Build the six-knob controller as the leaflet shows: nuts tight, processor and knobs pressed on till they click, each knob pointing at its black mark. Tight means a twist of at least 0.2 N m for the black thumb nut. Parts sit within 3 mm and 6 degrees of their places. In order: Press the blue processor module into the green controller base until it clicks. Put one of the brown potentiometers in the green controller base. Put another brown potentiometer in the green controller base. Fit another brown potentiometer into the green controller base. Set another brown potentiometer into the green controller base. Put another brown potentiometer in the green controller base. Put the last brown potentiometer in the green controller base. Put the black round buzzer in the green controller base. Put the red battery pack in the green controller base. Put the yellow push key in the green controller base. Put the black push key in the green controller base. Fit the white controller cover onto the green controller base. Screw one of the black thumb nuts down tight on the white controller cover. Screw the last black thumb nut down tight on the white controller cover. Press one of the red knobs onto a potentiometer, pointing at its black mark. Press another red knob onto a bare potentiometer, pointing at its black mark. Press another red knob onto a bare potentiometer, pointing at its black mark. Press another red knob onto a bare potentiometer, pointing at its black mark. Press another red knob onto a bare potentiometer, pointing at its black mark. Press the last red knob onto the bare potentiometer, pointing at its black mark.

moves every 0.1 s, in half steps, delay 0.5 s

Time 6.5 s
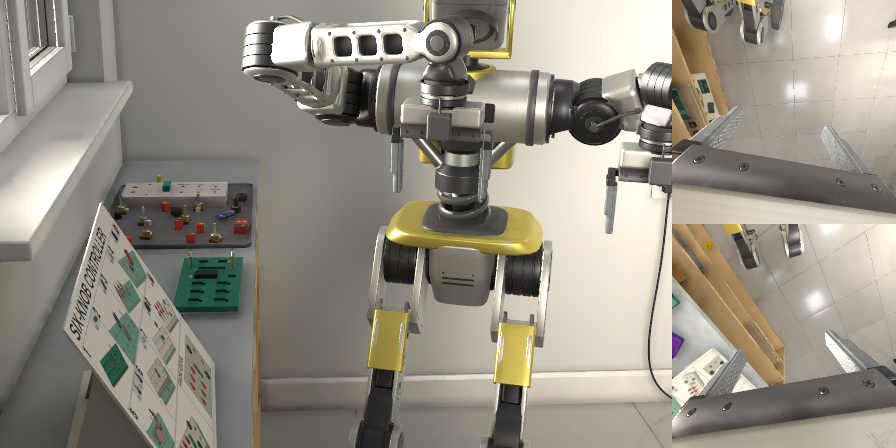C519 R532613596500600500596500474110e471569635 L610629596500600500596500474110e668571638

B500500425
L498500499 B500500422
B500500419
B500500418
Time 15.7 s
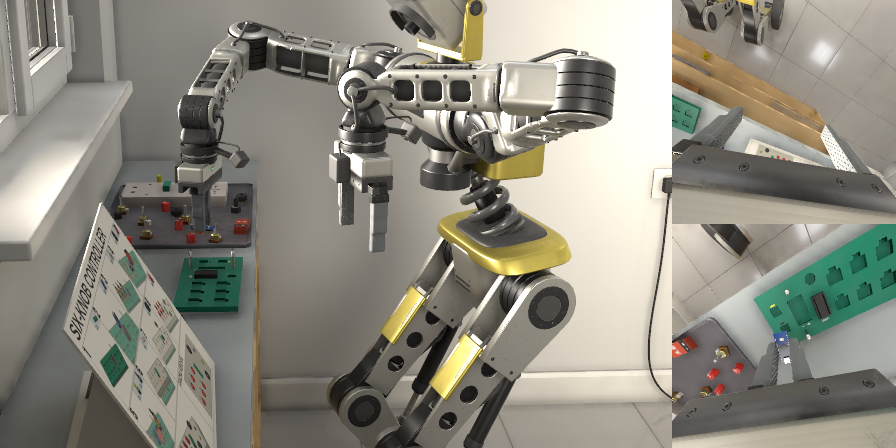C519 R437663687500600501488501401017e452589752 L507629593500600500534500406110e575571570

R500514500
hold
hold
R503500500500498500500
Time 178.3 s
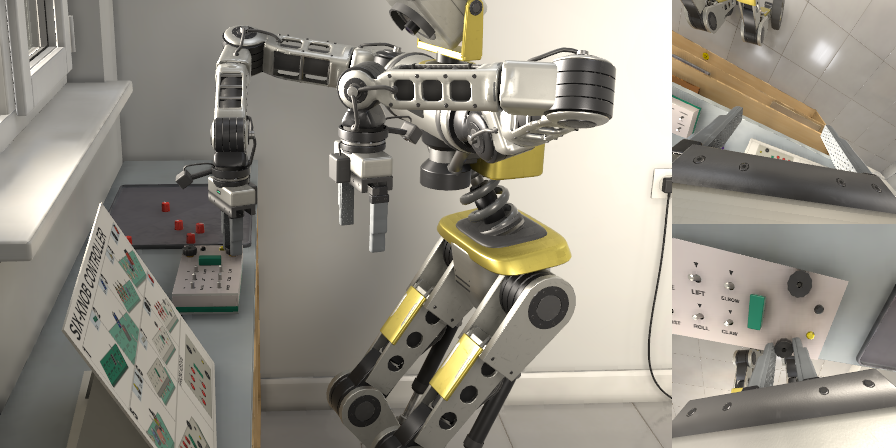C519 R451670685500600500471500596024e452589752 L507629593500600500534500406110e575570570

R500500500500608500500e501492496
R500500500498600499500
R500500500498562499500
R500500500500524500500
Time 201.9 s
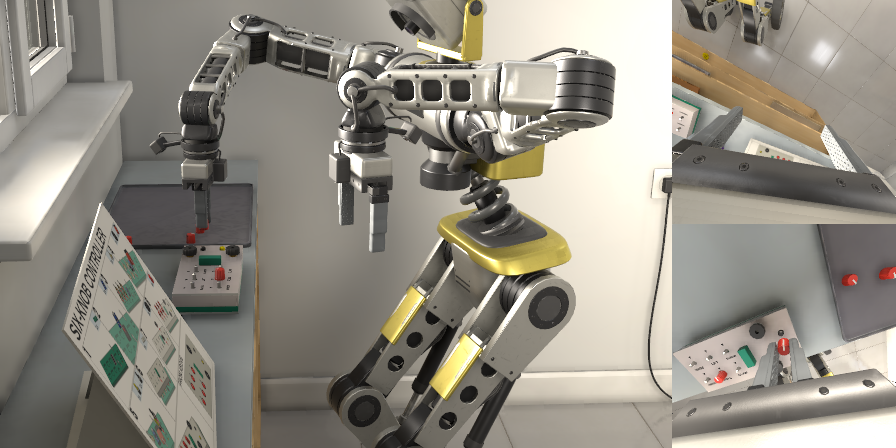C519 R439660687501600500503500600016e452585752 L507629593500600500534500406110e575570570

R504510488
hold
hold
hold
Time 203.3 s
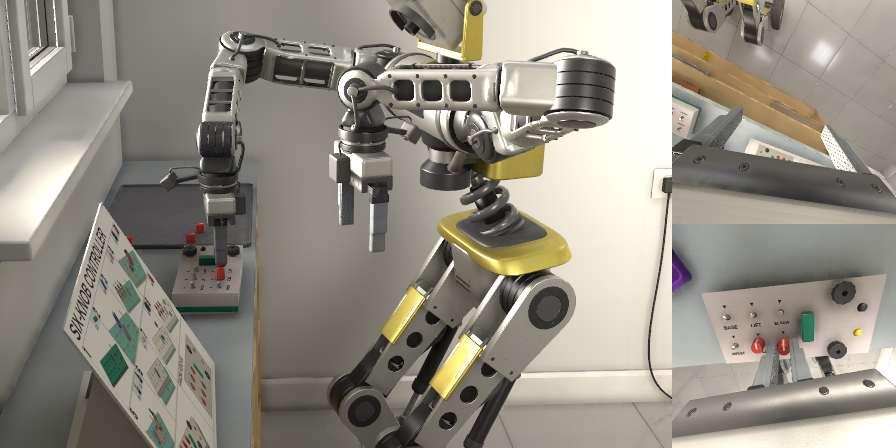C519 R447668666500600500482500598016e451589734 L507629593500600500534500406110e575570570

hold
R500506500
R500512500
R500514500
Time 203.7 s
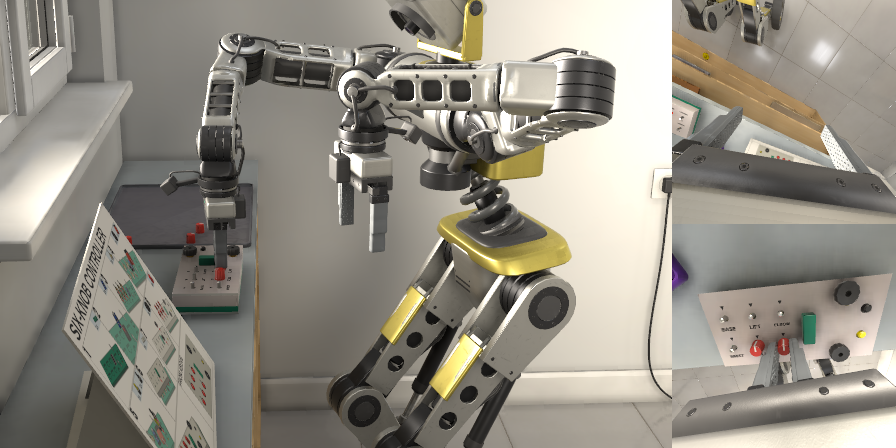C519 R447669666500600500482500598016e451590734 L507629593500600500534500406110e575570570

R502518501
R502520501
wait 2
R502510501
R502504501500500497510
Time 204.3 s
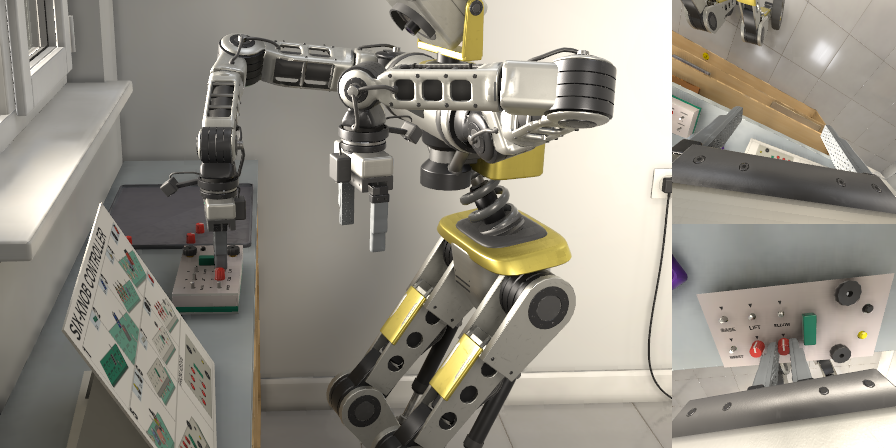C519 R447669665500600500482500598016e451590733 L507629594500600500534500406110e575570570

R502502501500500497507
hold
hold
hold
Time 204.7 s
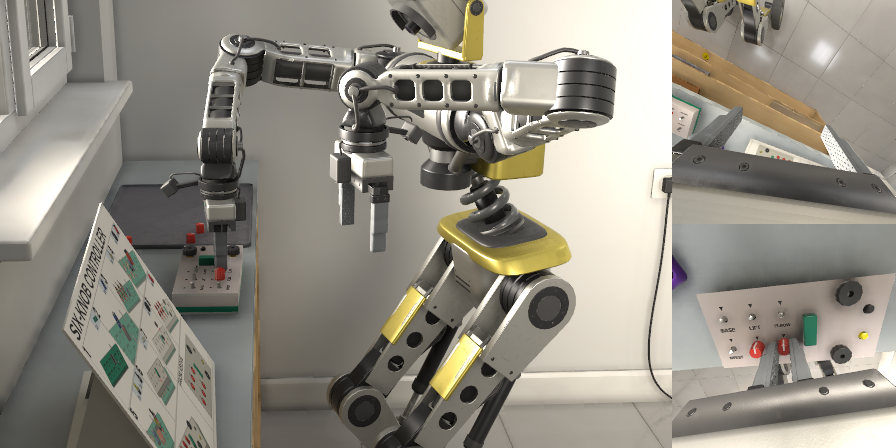C519 R447670665499600500482500598016e451590733 L507629594500600500534500406110e575570570

hold
R496468512
R491440531500498500508
R482446567500492500500
R476472601500488500500
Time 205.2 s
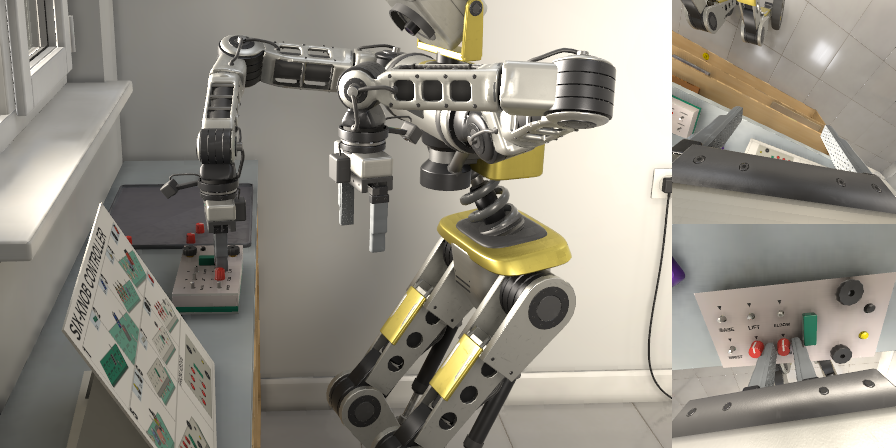C519 R448670666501600500482500598023e451591734 L507629593500600500534500406110e575570570

R469492619500488500500
R468504623502488501500e519498610
R468508623503488500500e528504606
R468508623500486500500e538508607
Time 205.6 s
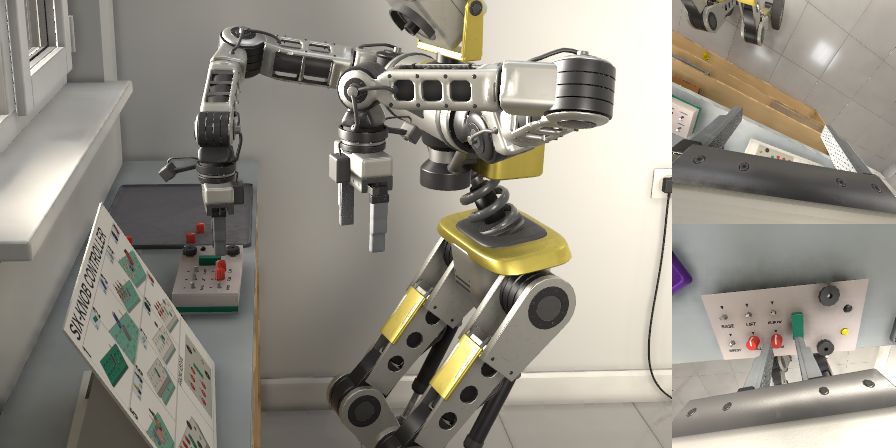C519 R446661673500600500479500598031e451586742 L507629593500600500534500406110e575570570

R467508625500486500500
R467508625500488500500
R469512619503488500500
R473518611503490500500
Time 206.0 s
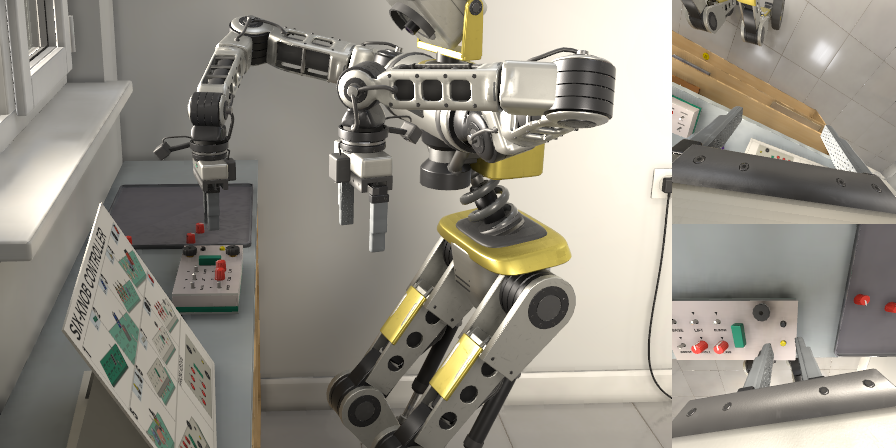C519 R439661699500600500470500595031e456586767 L507629593500600500534500406110e575570570

R476528591502492501500
R482538567500494500500
R490528538
R496510515
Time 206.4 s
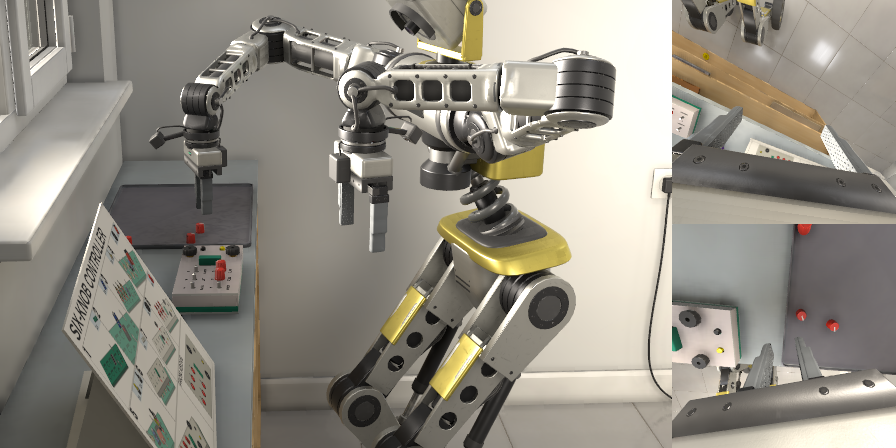C519 R432663726500600499461501592031e466590787 L507629594500600500534500406110e575570570

R500502503
hold
hold
hold
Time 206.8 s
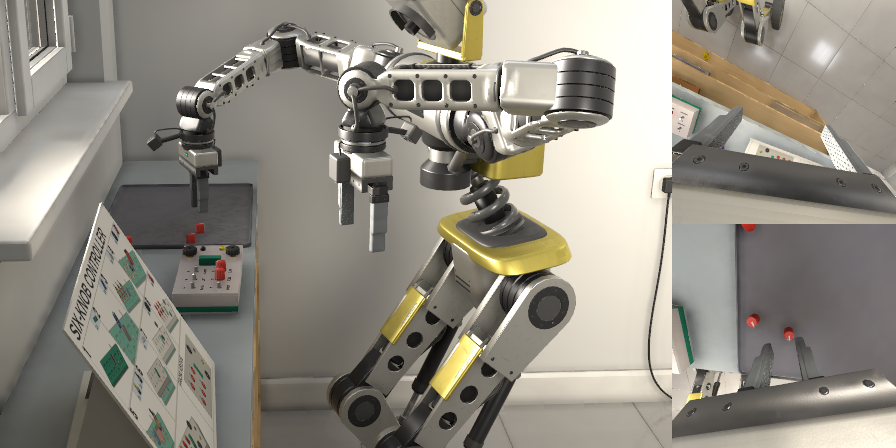C519 R429669741500600499457501590031e473594795 L507629593500600500534500406110e575570570

R498520499e493494492
R498538499e489500488
R498542499e492512494
R500536500e494514495
R500524500e497508498
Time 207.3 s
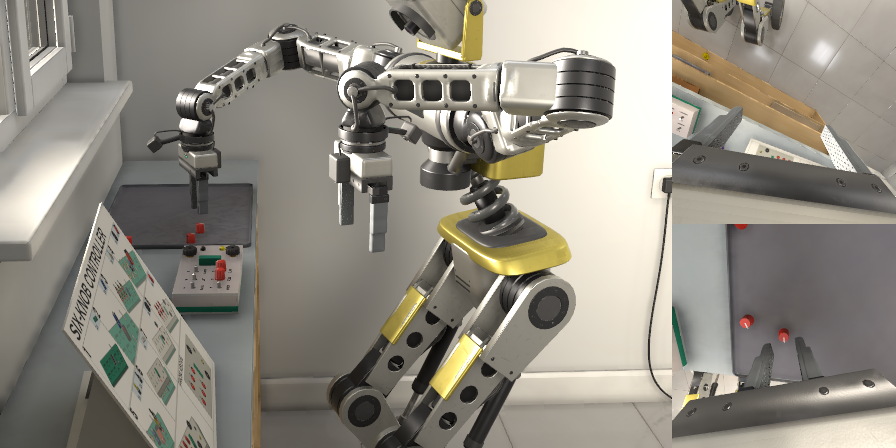C519 R429669742500600500457500590031e473594795 L507629593500600500534500406110e575570570

R500510500e498502499
Re500500500
hold
hold
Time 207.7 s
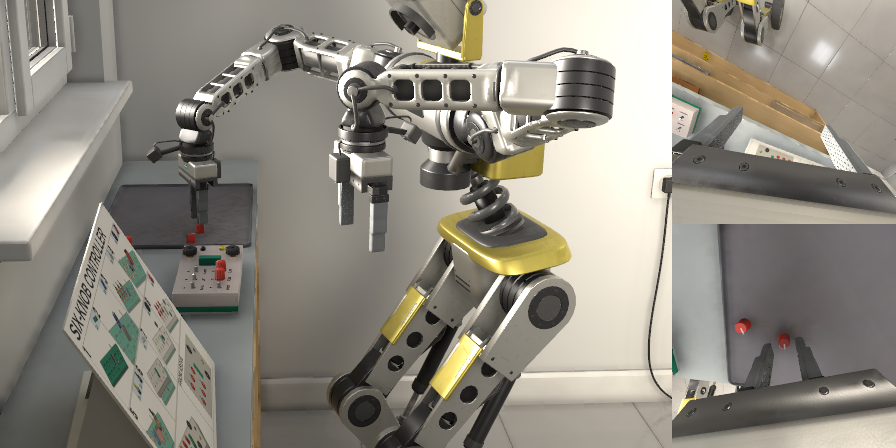C519 R428676742500600500457500590031e471595793 L507629593500600500534500406110e575570570

hold
R500500500500500500469
hold
hold
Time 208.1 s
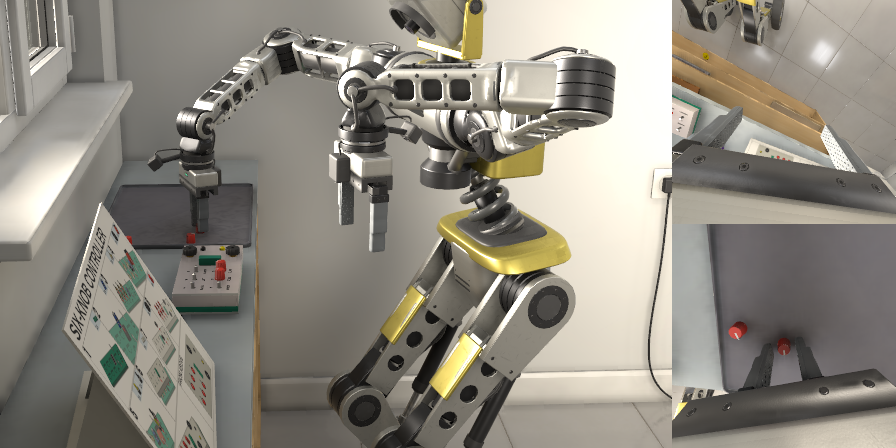C519 R428679742500600500457500590031e470596793 L507629593500600500534500406110e575570570

hold
hold
hold
R501464498
R501430493502494501500
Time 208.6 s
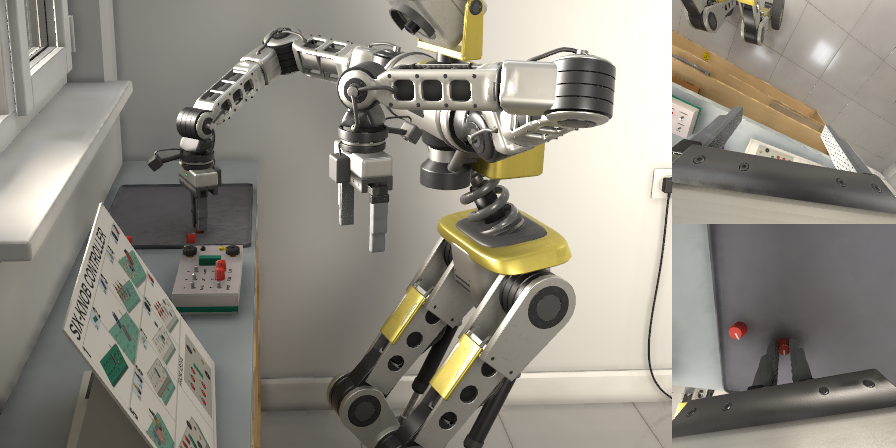C519 R428679741500600500457500590016e470596793 L507629593500600500534500406110e575570570

R504424470502472501500
R507440444501450498500
R508460422501432498500e463476453
R508476409500420500500e460476445
R509488405500414500500e457482435
R509494405498414499500e460488432
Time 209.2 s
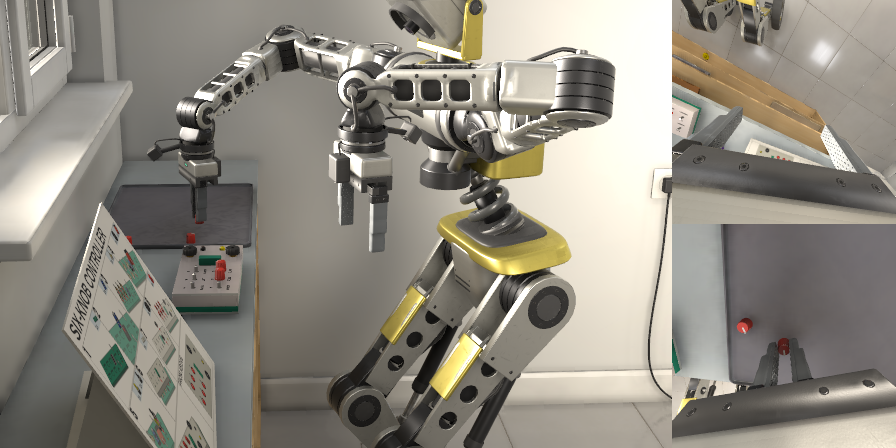C519 R428669740499600500453500588016e471593794 L507629593500600500534500406110e575570570

R511498406498414499500
R510498408500414500500
R510498408499416502500
R510498408497416500500
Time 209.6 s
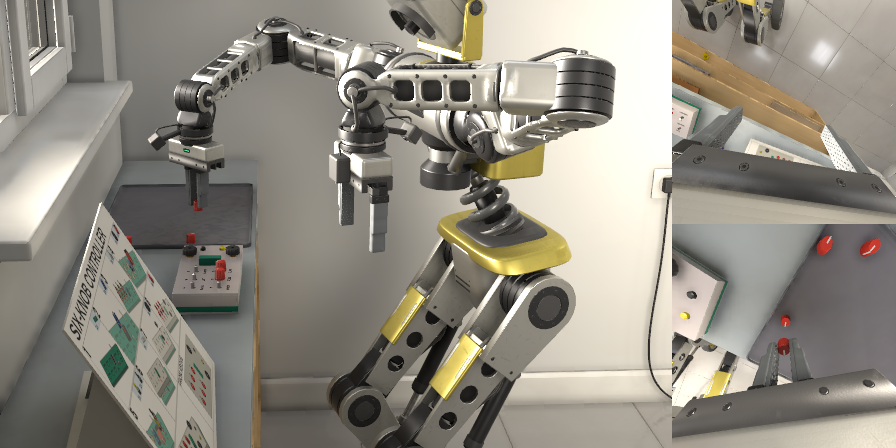C519 R430661723499600501415499552016e463588782 L507629593500600500534500406110e575570570

R510498408500414500500
R511498406500414500500e483500415
R509498405499414502500
R510498408499414502500
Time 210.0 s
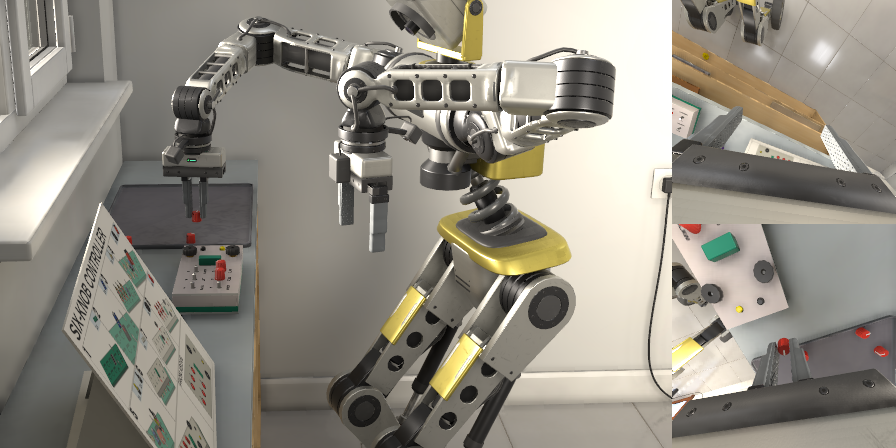C519 R432660702500600501401500490016e455587766 L507629593500600500534500406110e575570570

R510498408500414500500
R510498408500416500500
R510506408500420500500
R510516411499428502500
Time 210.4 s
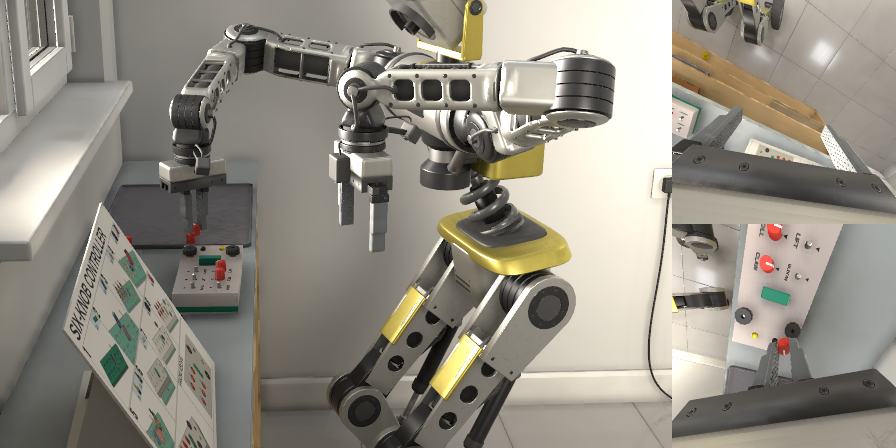C519 R434660682500600500426500432016e451588748 L507629593500600500534500406110e575570570

R509528425499444502500
R505532443497460500500
R502522468498478499500
R500510487
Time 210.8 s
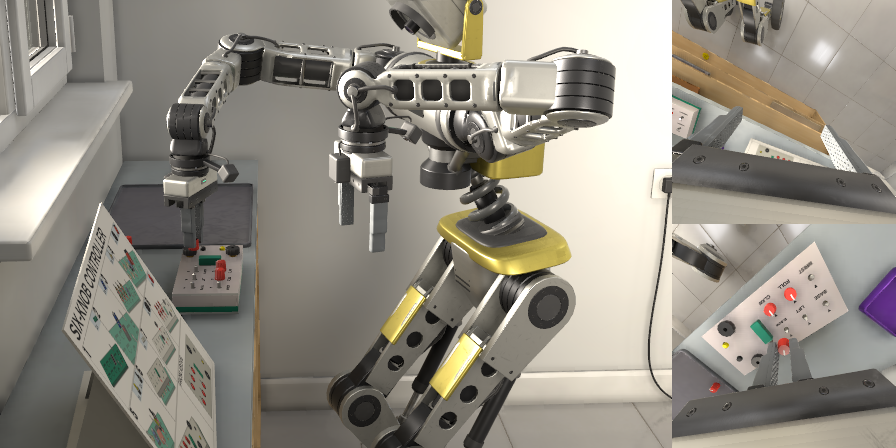C519 R436660662500600500481500402016e452592728 L507629593500600500534500406110e575570570

hold
hold
hold
hold
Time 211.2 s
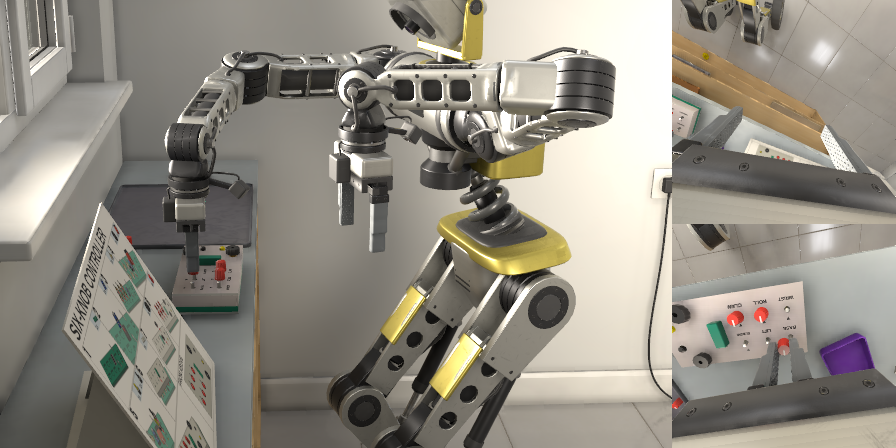C519 R438666647501600500519500402016e455597716 L507629593500600500534500406110e575570570

R499502502500502503500
R499506502
R500510500
R500512500
R500510500
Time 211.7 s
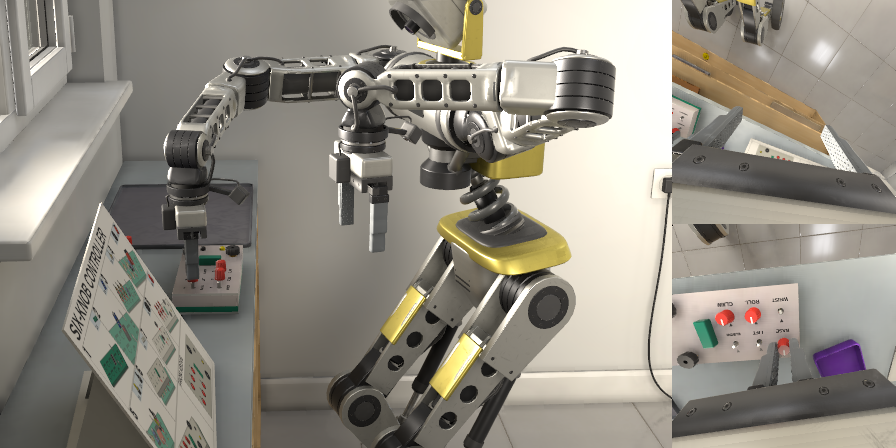C519 R438666646501600500520500402016e455598715 L507629593500600500534500406110e575570570

hold
hold
hold
R500506500
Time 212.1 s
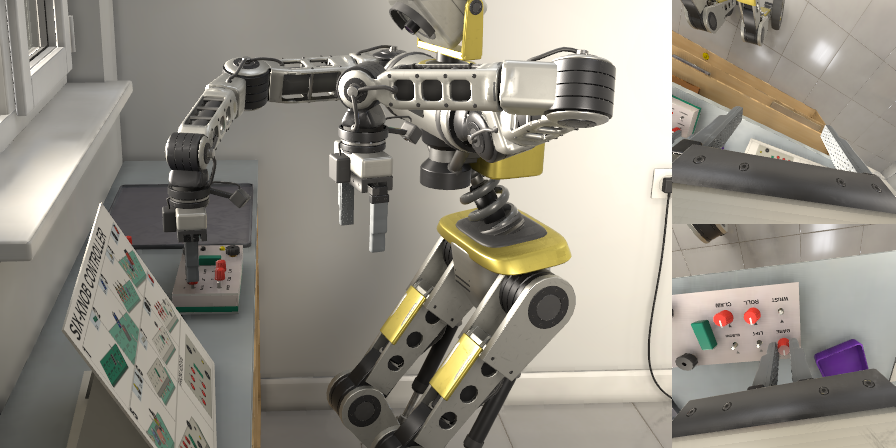C519 R438668647499600500519500402016e455598715 L507629593500600500534500406110e575570570

R500512500
R500516500
R502520501
R502520501
hold
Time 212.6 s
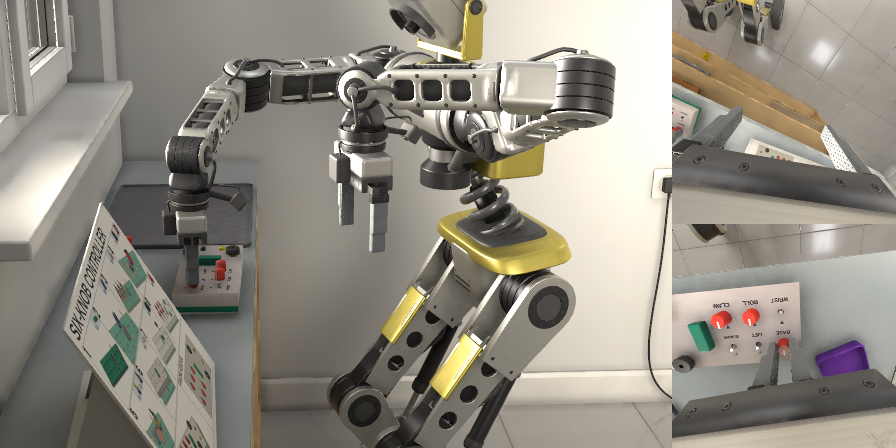C519 R437669647499600500519500402016e455599715 L507629593500600500534500406110e575570570

hold
R502510501
R502504501500500497510
R502502501500500497507
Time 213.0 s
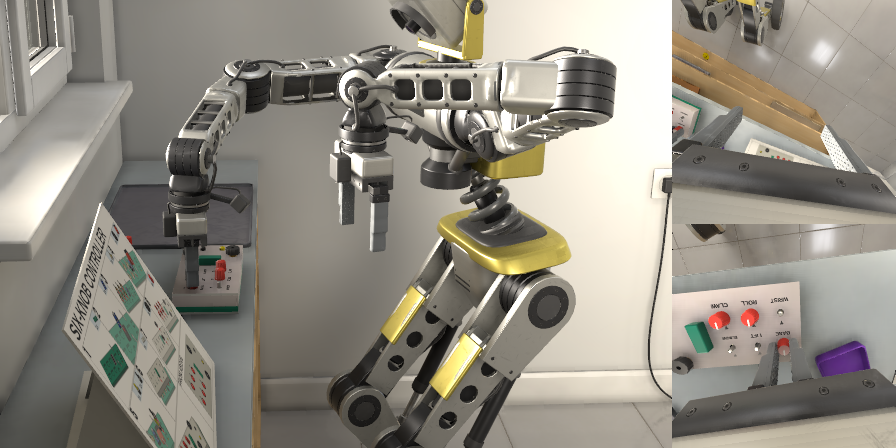C519 R437669647499600500519500402016e455599715 L507629594500600500534500406110e575570570

hold
hold
hold
hold
R495470509502502501500
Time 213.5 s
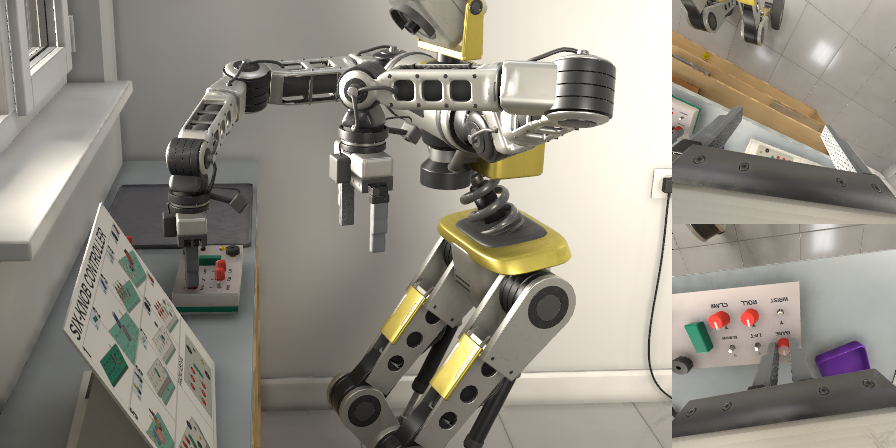C519 R437670647500600500519500402025e455600715 L507629593500600500534500406110e575570570

R486442524500502503508
R469446552499506504500
R455472582499508504500e480472579
R444490599499510507500e483478592
R440498603498512509500e488488592
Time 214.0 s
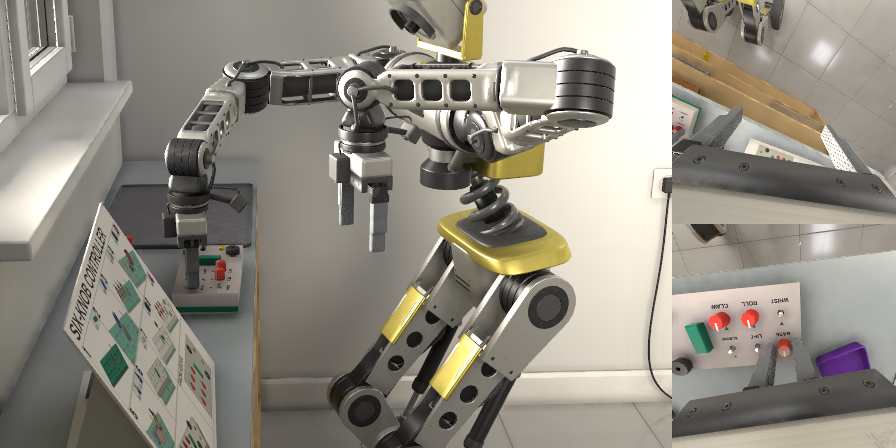C519 R437668647500600500518500402023e455598716 L507629593500600500534500406110e575570570

R440504603498512509500e493496589
R442506605499510507500e499494584
R442506605501510508500e505498581
R440506603501512508500e508504576
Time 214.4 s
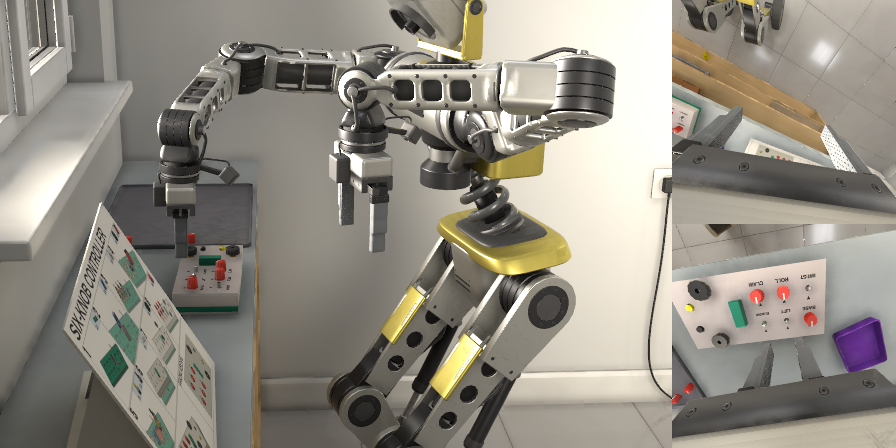C519 R428660663495600499513500401031e451592732 L507629593500600500534500406110e575570570

R440506603501512508500e512504571
R441506606501512508500e513506564
R443508600501510508500e515506558
R448518591499508507500e514508547
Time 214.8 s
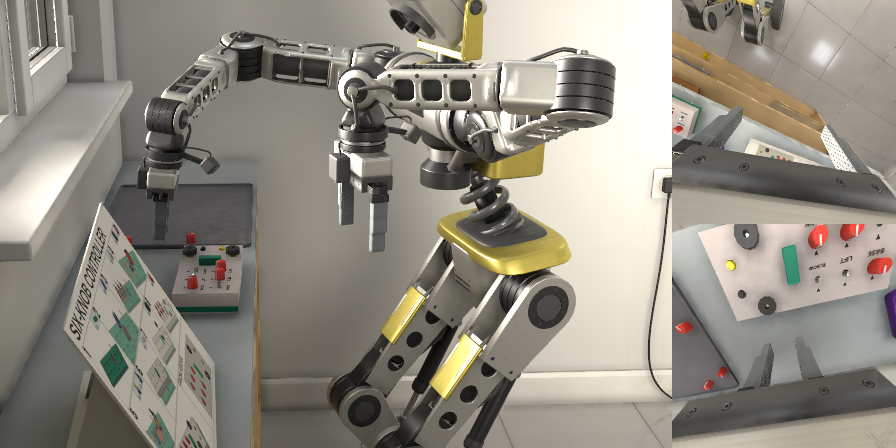C519 R416661686489599499505500400031e451591751 L507629593500600500534500406110e575570570

R458530574501506506500e511514534
R466536555502506504500
R481524531
R493510512
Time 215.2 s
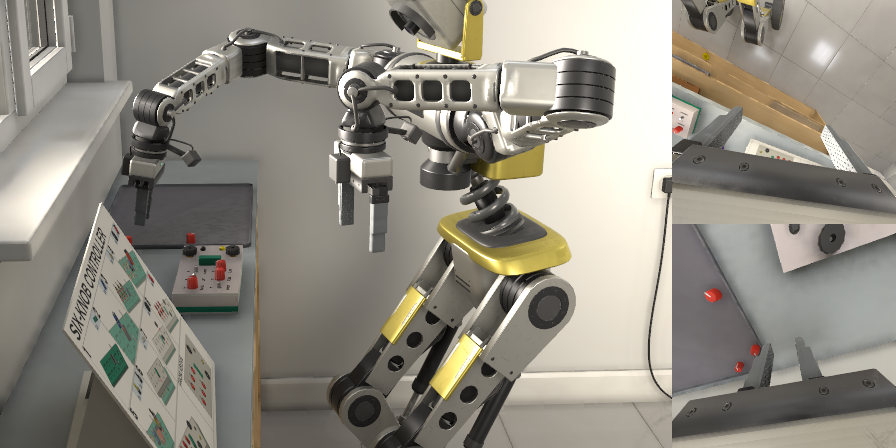C519 R403662708483598500496500400031e454592765 L507629593500600500534500406110e575570570

R499502502
hold
hold
hold
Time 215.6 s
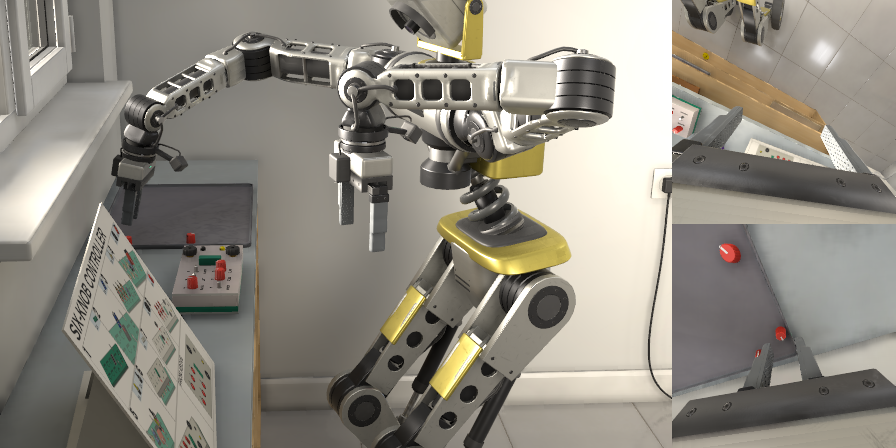C519 R396668721480598502492500400031e456595770 L507629593500600500534500406110e575570570

R497520500
R493538499
R493544499
R494536501
R497522500
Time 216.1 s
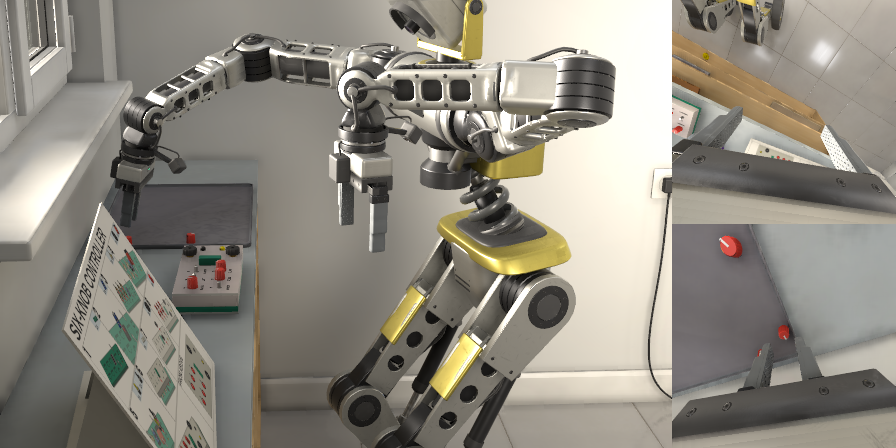C519 R396669721480598502492500400031e456595770 L507629593500600500534500406110e575570570

R499510502
R500502500
R500502500
hold
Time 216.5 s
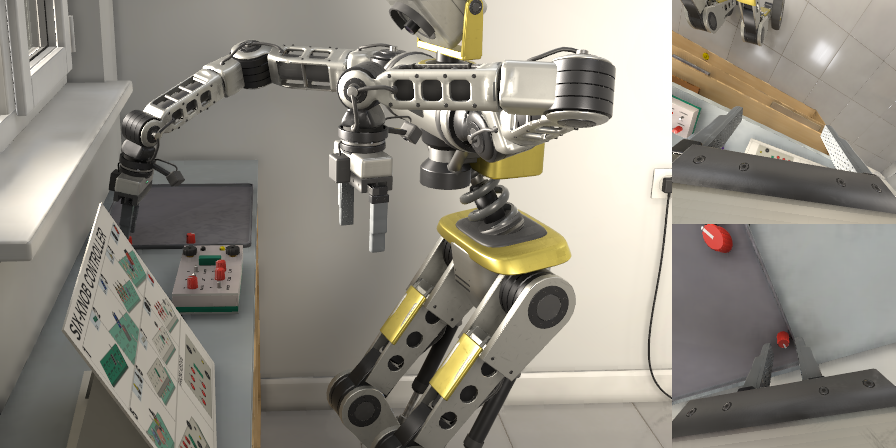C519 R395677721480598502492500400031e455599767 L507629593500600500534500406110e575570570

hold
R500498500500500500469
hold
R500500500
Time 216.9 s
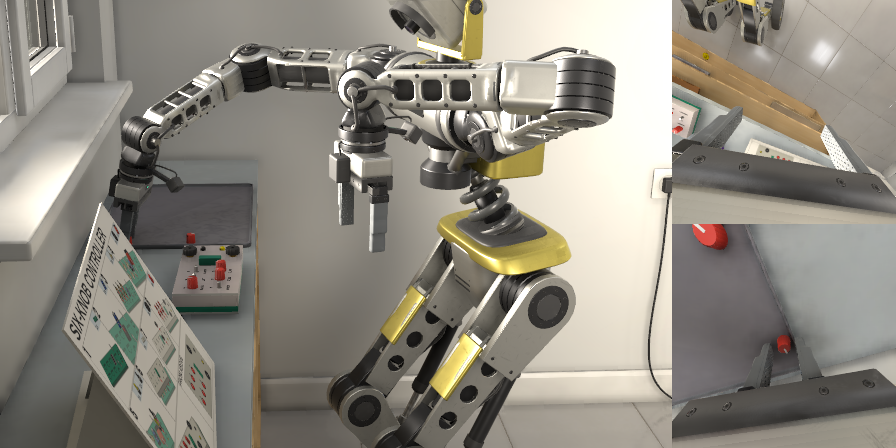C519 R394678721480598502492500400031e455600767 L507629593500600500534500406110e575570570

hold
hold
hold
hold
hold
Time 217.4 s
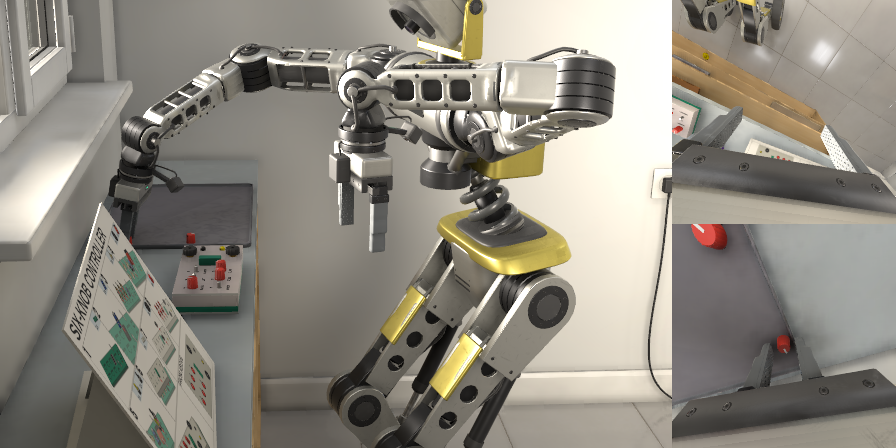C519 R394678721480598502492500400031e455600767 L507629593500600500534500406110e575570570

R507462498
R515428491
R529420470
R548438443498502499500
R559458419500504500500
R568476406e488474454
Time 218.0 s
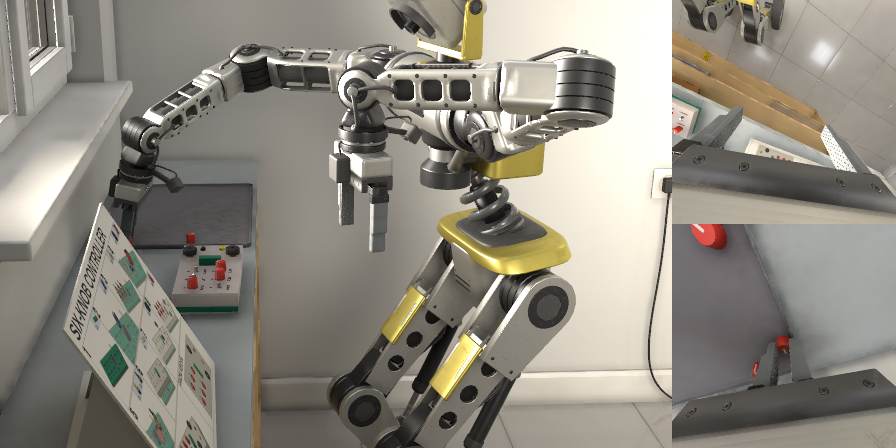C519 R395678721480598502492500400016e455599768 L507629593500600500534500406110e575570570

R573488399501504498500
R574494398
R574496398498504499500
R573500399
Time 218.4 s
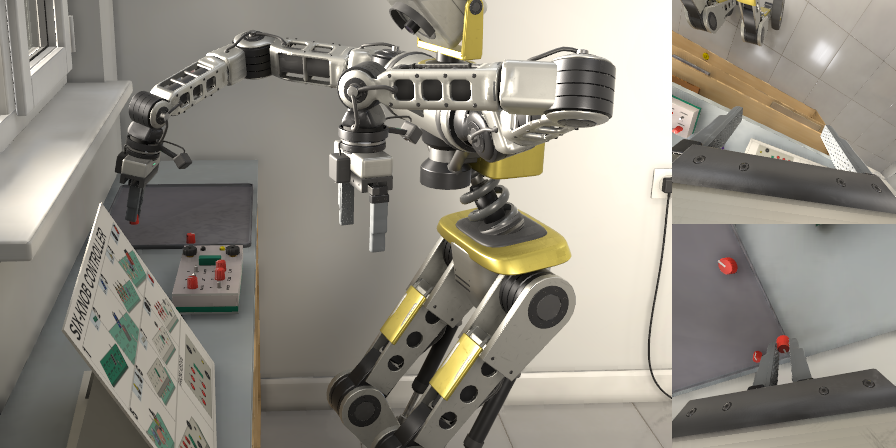C519 R402662712480598501491499400016e455592767 L507629593500600500534500406110e575570570

R569506404500502500500
R564514413500502500500
R551526430
R536532449498502499500
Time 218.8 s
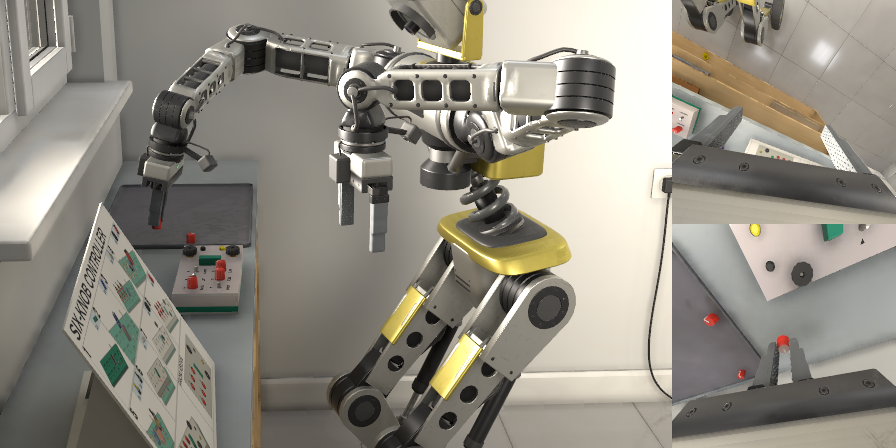C519 R418660690480598503489500401016e452589753 L507629593500600500534500406110e575570570

R521524471
R509510489
R501502498
hold
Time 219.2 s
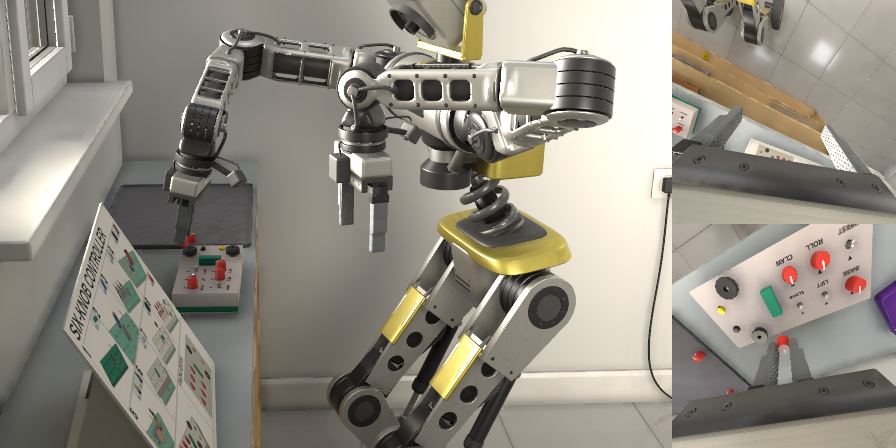C519 R432662670480598503487500401016e451590737 L507629593500600500534500406110e575570570

hold
hold
R500502500
R500506500
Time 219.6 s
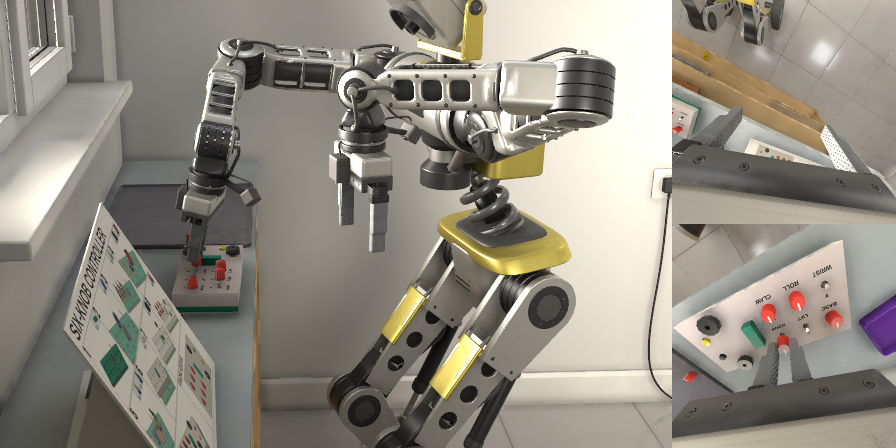C519 R436666665480598502486500401016e451592733 L507629593500600500534500406110e575570570

R500510500
R500510500
R502510501e501498493
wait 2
R500500500
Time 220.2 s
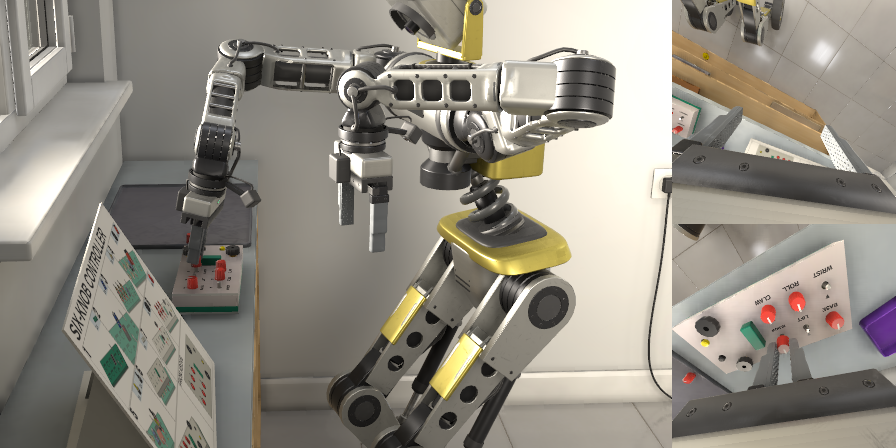C519 R436667665480598502486500401016e451593733 L507629593500600500534500406110e575570570

hold
hold
R500506500
R500512500
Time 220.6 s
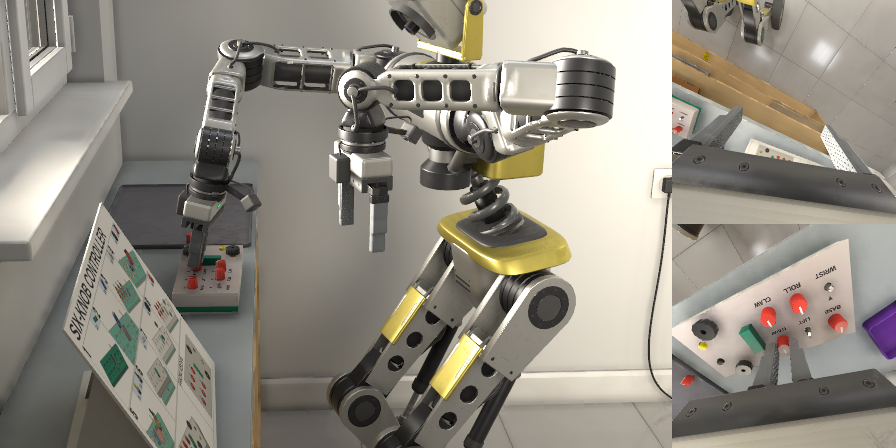C519 R436668665480598503486500401016e451592732 L507629593500600500534500406110e575570570

R500514500
R500520500
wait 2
R502510501
R502502501501498498510
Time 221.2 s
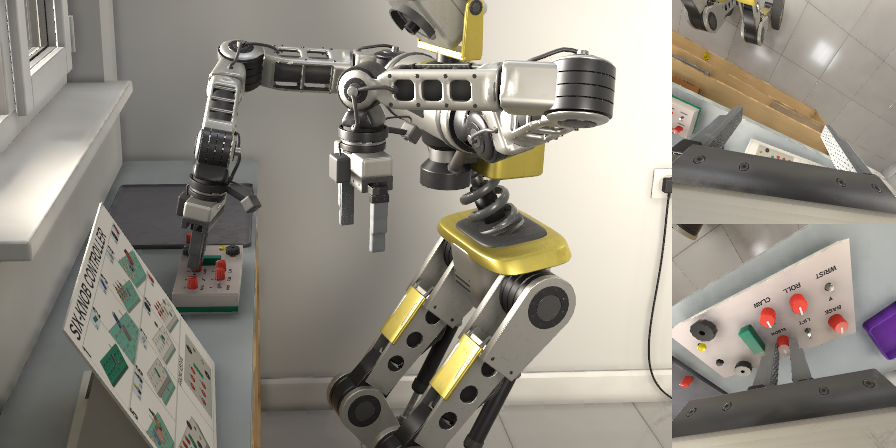C519 R436669665480598502486500401016e451593732 L507629594500600500534500406110e575570570

R502502501500500500507
R500502500500500500500
hold
hold
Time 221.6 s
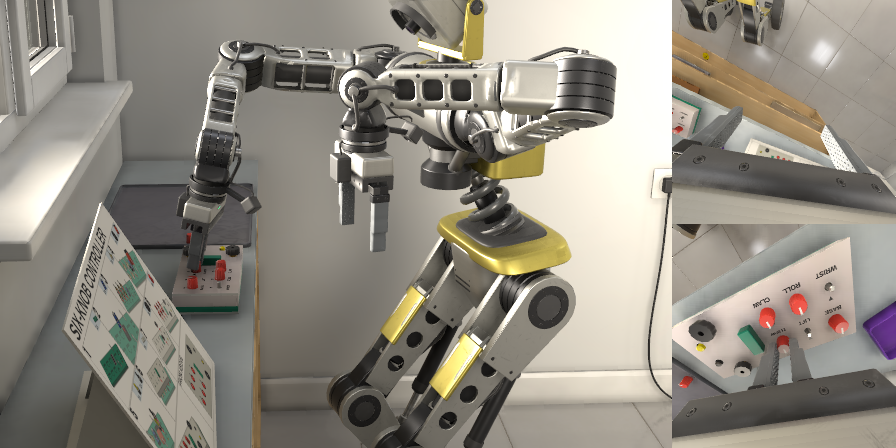C519 R436669665480598503486500401016e451593732 L507629594500600500534500406110e575570570

hold
R498470512498510499500
R496444530500524497508
R489450558498550496500
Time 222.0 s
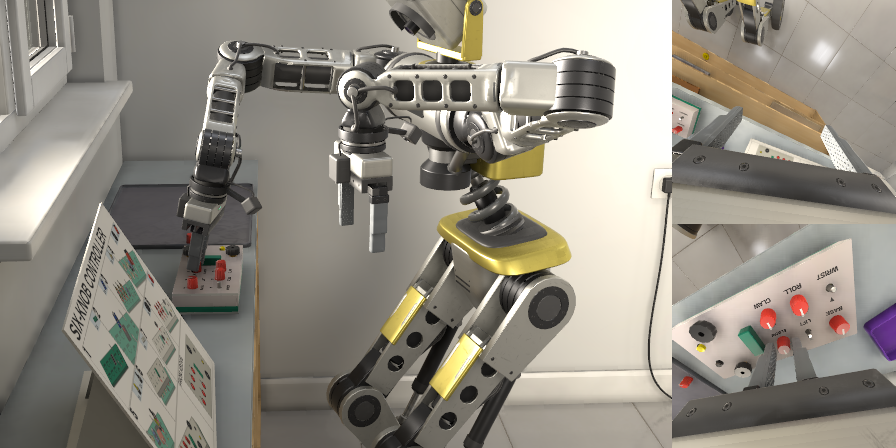C519 R436669665480598503487500401023e451593732 L507629593500600500534500406110e575570570

R488474582496572492500
R485492596495584491500
R484502597495586491500
R483506594493588492500
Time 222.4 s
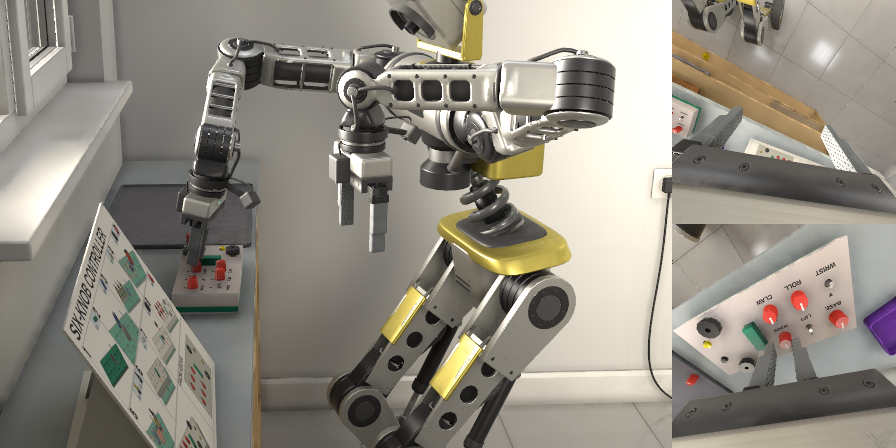C519 R436663668481598504478500402030e451590735 L507629593500600500534500406110e575570570

R485508593494588495500e514502578
R485508593493588497500e522500584
R483508592490588497500e526506582
R483512592491582498500
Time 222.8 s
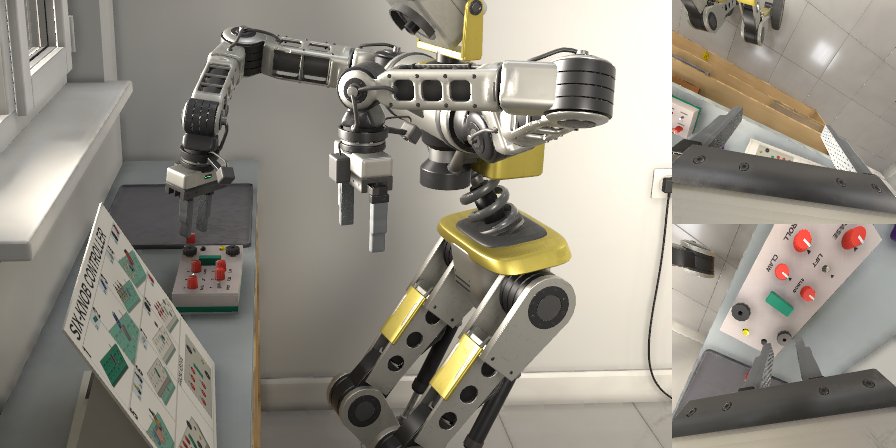C519 R433660687491599508428499431031e452589752 L507629593500600500534500406110e575570570

R483516589493574499500
R484530577494560501500
R487538561496544502500
R494528536499524502500
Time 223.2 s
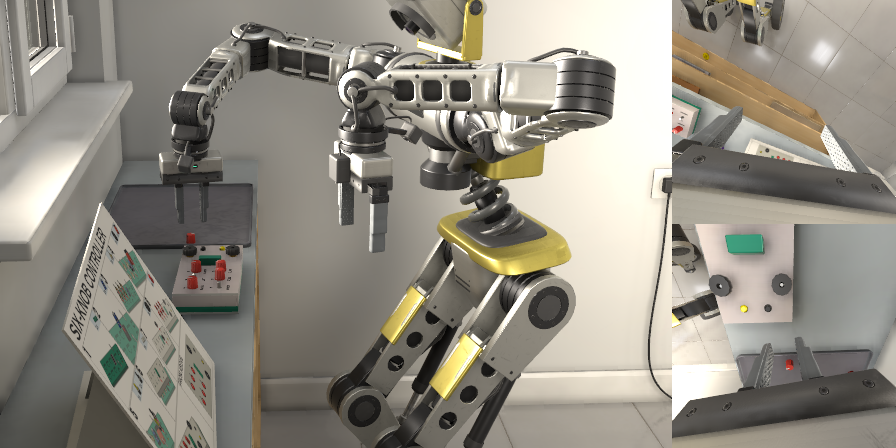C519 R429662707499600505400500490031e456590770 L507629593500600500534500406110e575570570

R496510515
R499502502500500500500
hold
R500500500
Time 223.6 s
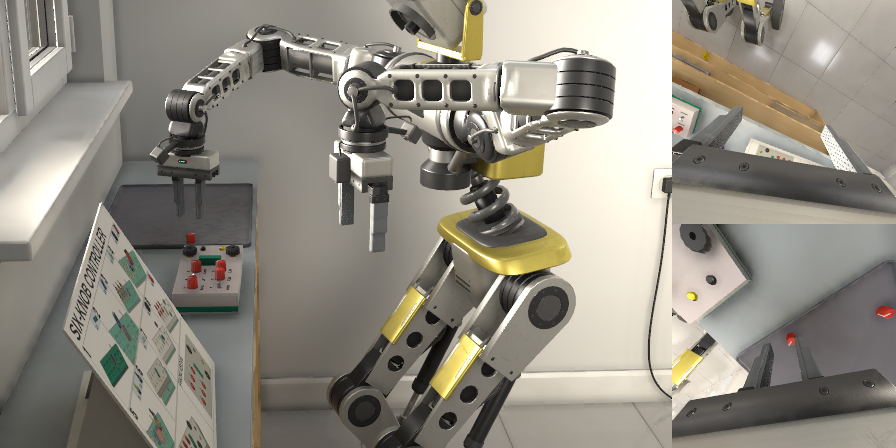C519 R426668724500600500407500536031e463594783 L507629593500600500534500406110e575570570

hold
R500504500
R500520500
R500538500
R500542500
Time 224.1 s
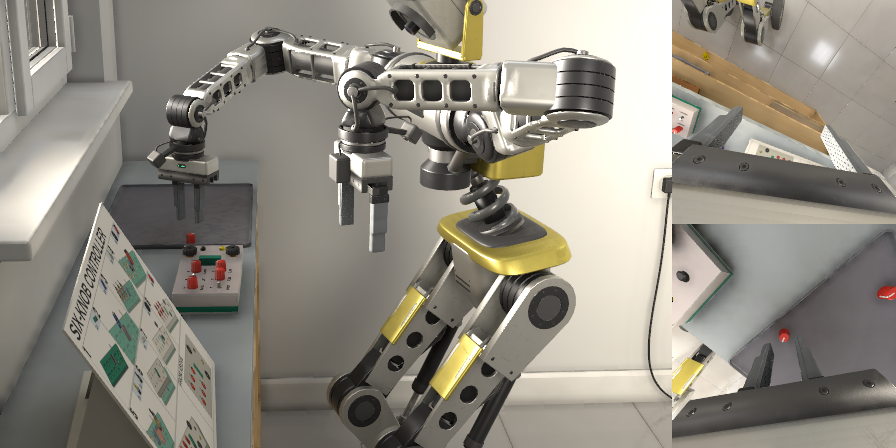C519 R426669726500600500408500539031e464594784 L507629593500600500534500406110e575570570

R500536500
R500522500
R500512500
hold
hold
